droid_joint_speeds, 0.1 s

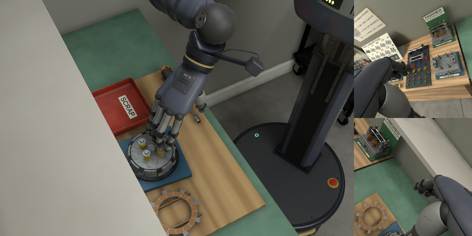R joints 80 29 -64 98 50 -94 59, 604 -96 372, 0 0 -100, 100 -1 0, 96, tips 15 -12 123, 21 106 124, 4 106 125, -13 107 122, -28 104 102. L joints 77 64 -43 111 72 -97 37, 514 330 463, 0 0 -100, -100 0 0, 96, tips 15 12 123, 21 -106 124, 4 -106 125, -13 -107 122, -28 -104 102. Torso joints 858. Base. Camera 999 203 1117, -44 -36 -82, -63 78 0

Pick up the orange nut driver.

[-0.29, 0.32, 0.03, 0.17, -0.15, 0.18, 0.14, 0.00, 0.000, 0.000, 0.000, 0.000, 0.000, 0.000, 0.000, 0.000, 0.000, 0.000, 0.000, 0.000, 0.000, 0.000, 0.000, 0.00, 0.00, 0.00, 0.00, 0.00, 0.00, 0.00, 0.00, 0.000, 0.000, 0.000, 0.000, 0.000, 0.000, 0.000, 0.000, 0.000, 0.000, 0.000, 0.000, 0.000, 0.000, 0.000, 0.000, 0.000, 0.000, 0.00]
